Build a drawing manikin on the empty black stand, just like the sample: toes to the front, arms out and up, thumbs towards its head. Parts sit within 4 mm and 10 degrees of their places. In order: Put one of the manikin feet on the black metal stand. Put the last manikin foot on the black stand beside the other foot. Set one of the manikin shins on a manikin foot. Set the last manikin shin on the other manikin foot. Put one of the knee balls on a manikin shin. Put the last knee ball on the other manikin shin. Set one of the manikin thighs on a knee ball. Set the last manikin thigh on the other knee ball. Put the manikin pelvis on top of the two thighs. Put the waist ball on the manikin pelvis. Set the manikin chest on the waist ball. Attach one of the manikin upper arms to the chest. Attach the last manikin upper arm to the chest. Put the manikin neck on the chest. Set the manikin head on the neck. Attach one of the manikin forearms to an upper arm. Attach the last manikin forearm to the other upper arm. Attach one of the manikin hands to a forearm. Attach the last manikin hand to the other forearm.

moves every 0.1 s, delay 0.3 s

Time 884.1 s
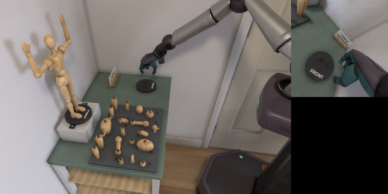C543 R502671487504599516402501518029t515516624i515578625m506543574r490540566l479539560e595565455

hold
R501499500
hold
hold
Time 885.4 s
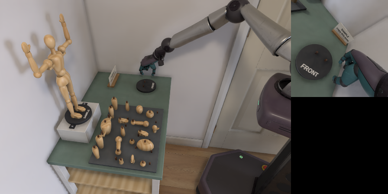C543 R502677494503599517401500516029t515516624i515578625m506543574r490540566l479539560e596575459

R500509499
R500517499501500500500
R500519498
R500516497
R500510495
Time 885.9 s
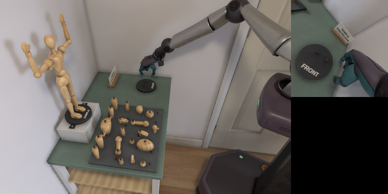C543 R502678493503599517401500516029t515516624i515578625m506543574r490540566l479539560e596575459

R500505494
R499500493
R499499492
R499499489e496497497
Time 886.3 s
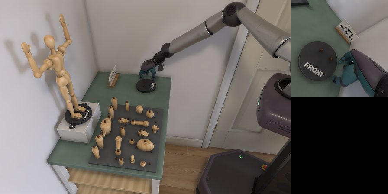C543 R502685493503598517401500516029t515516624i515578625m506543574r490540566l479539560e594579458

R499499486e494494495
R498499482t501500500e489491491
R497499479t504500500i501499500e486489488
R496499477t505500501e485488486
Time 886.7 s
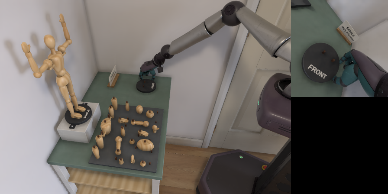C543 R501685490503598518401500516029t514516624i515578625m506543574r490540566l479539560e592577457

R497500479t506501501e486490487
R497500483t507502501i502497500e488493489
R498500487t505506500i502494500m500500499r500500499e491496492
Rt504513499i502488499m500500497r500500497l500500498e495499496
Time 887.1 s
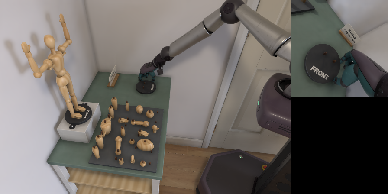C543 R501685485503598518401500517032t511515624i514579625m506543574r490540566l479539560e588573454

R500500495t504519497i502482497
R501498502m500500497r500500497l501500497
R502497507t504509499i501491499m500500497r500500497
R502497507t504500500i501499500m500500497r500500497l501501498
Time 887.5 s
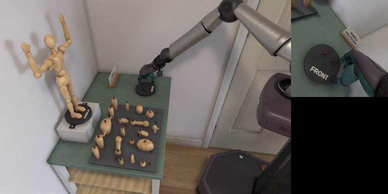C543 R500685481503598518401500516031t511515625i515578625m506543573r490540565l479539559e585571451

Rt502494501i500505501m500500497r500500497l500500498
Rt500489501i499511501m500500506r500501504l500500504
Rt500490501m500500506r500500505
Rr499501504l500500504
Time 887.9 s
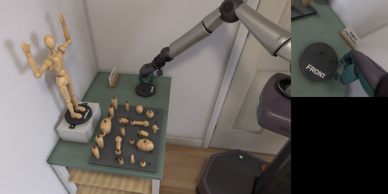C543 R500684483503598518401500516012t515528623i516566624m506543569r490540561l479540556e588572453

Rr499500502
Rr500500501
hold
R501500500
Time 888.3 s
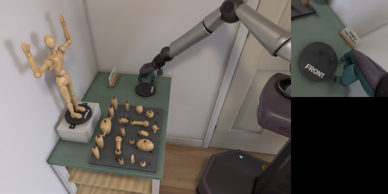C543 R500684483503598517401500516029t515516624i515577625m506543574r490540565l479539560e588572453

hold
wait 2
R501495499
R501491499
R501485500
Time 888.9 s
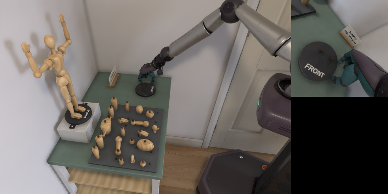C543 R500685484503598517401500516030t515515624i515577625m506543574r490540566l479539560e588573453

R500482498
R497478491499503500500
R493477482499507500500t500506500i500495500
R488478472498513500500t500512500i500489500
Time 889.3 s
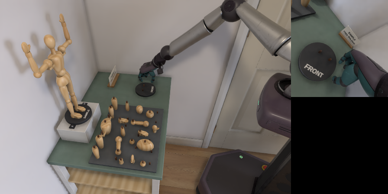C543 R500682484503598518401500516030t515515624i515577625m506543574r490540566l479539560e589571453

R485480466498519500500t500512500i500489500
R484482463498522500500t500505500i500495500
R483484462498522501500t500504499i500495499r500500499l500500499
R483486462498522501500t500503500i500496500r499500500
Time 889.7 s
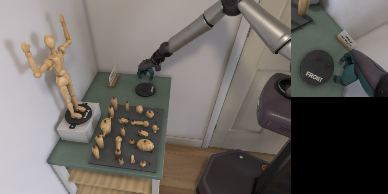C543 R498675478504599516403500524022t515521624i515572625m506543574r490540566l479539560e584561445

R483487462498523501500t500503500
R483488461499523501500t500501500i500499500
R483489461499522502500t500508498i501492498m500500499r500500499l500500499
R483491460499522502500t500503499i500497499m500501500r501500500l501500500
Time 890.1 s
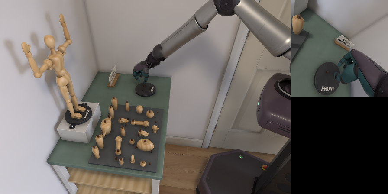C543 R492669465507599511413500549010t515529624i515564625m506543574r490540566l479539559e568553419

R484492460498522502500t501507498i501493498m500500498r501501498l501500499
R484493460498522502500t500496501i499505501m500500501r500500501l500500501
R484494460499522502500t500502500i500499500m500500501r499500500l500499500
R484495460499522502500t500507498i501493498m500500498r500500498l500500498
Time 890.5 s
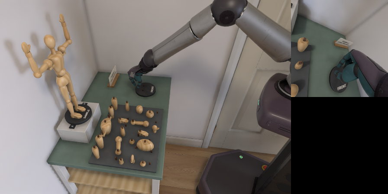C543 R485665450507600507430500572002t515534623i516559624m506543573r490540565l479540559e561553398

R484496460499522502500t501514496i502487496r500500497
R484498460499522502500t499494502i499506502m500500501r500500501l500500501
R484500460499522502500t499490503l500500502
R483502460499522502500
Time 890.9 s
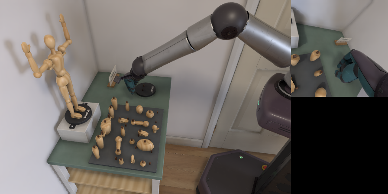C543 R479663435505600503453500588000t516537623i516557623m506544573r490540565l479539558e557558384

R484505461499522502500
R486509464500520502500
R488513469500518502500
R492515478500512501500
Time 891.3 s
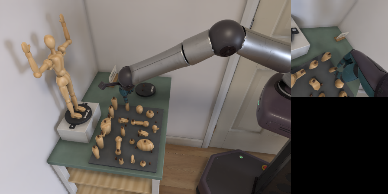C543 R472663421503600500479500598006t515532624i515562625m506544574r490540565l478539559e554567375

R496516487500507501500
R499511495
R501505498
hold
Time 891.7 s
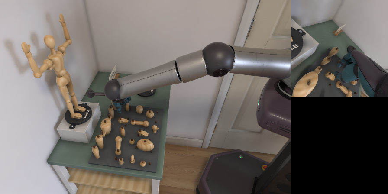C543 R467668409501600500502500600007t515531624i515562625m506544574r490540566l478539559e551581372

hold
R501505500
R501511500
R501516500
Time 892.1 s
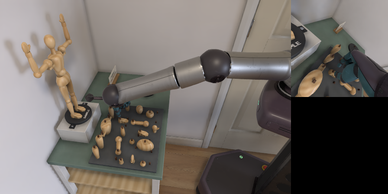C543 R467671407500600500505500600007t515531624i515562625m506544574r490540566l478539559e550585372

R501516500
R501513500
R502510500
hold
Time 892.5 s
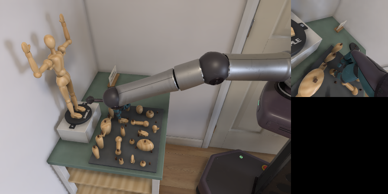C543 R467674407501600500505500600007t515531624i515562625m506544574r490540566l478539559e550588373

hold
hold
Rt500506500i500495500
hold
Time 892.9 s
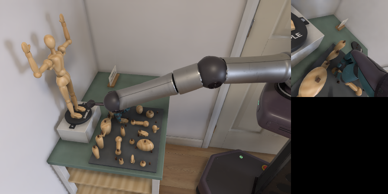C543 R467679407501600500504500600007t515531624i515562625m506544574r490540566l478539559e550592373

Rt500506500i500495500
Rt500505500i500495500
Rt500505500i501495500
Rt500501499i500498499
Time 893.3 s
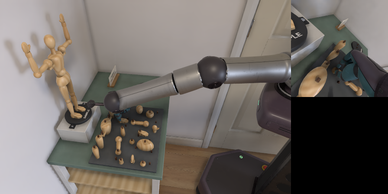C543 R467679407500600500504500600000t515536624i516558626m506544574r490540566l478539559e550592373

Rt501506498i501494498m500500499r500500499l501500499
Rm500500497r500500497l501500497
Rt501507498i501494498
R501498500m500500497r500500497l500500498
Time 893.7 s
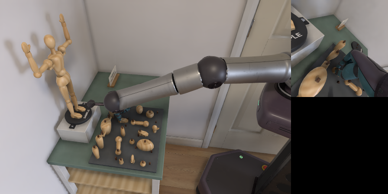C543 R467678407500600500504500600000t515537625i516556626m506544574r490540566l478539559e550591373

R501496500i501494498m500500497r500500497l500500498
R501493501t501506498m500500497l500501498
R502488501
R502483500m500500498r500501499l500501499
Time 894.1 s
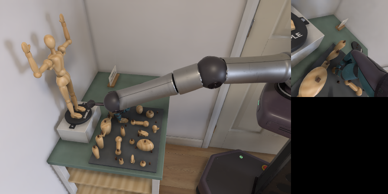C543 R467678407500600500504500600000t515538624i516556626m506544570r490540562l479539556e550592373

R501479500
R501476500
R502479500m500500499r500501499
R502487500
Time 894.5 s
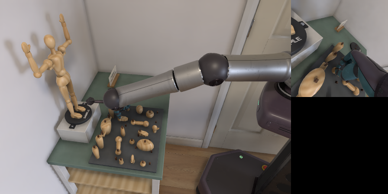C543 R467674407500600500504500600000t515538624i516556626m506544567r490540560l478541554e550589373

hold
hold
hold
hold
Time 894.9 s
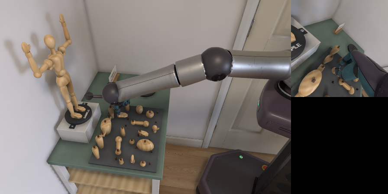C543 R467668407500600500504500600000t515538624i516556626m507544566r490541559l478541554e551583372

R503490503
R505482509
R510476521500501500500
R516477533500502500500
R521481543500502500500
R523487549500503500500
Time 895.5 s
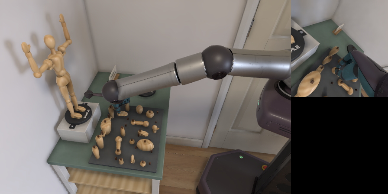C543 R467666408500600500504500600000t515538624i516556626m507544566r490541559l478541554e551581372

R525492552500503499500
R525496553501503499500
R525499553501503499500
R525501553501503500500
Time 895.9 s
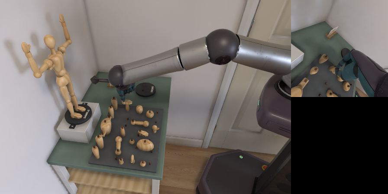C543 R473659422500600500507500600000t515538624i516556626m507544566r490541559l478541554e553570376

R525504552501503500500
R524506552501503500500
R524509552500504499500
R524511551500504499500
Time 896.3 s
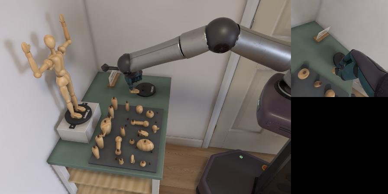C543 R482658442502600501511499599000t515538624i516556626m507544566r490541559l478541554e554566384

R522514547
R520516541501502500500
R515517529
R509515518
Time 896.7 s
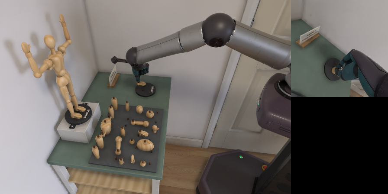C543 R490662460503600501515499599000t515538624i516556626m507544566r490541559l478541554e554566393

R505510508
hold
R501500501
hold
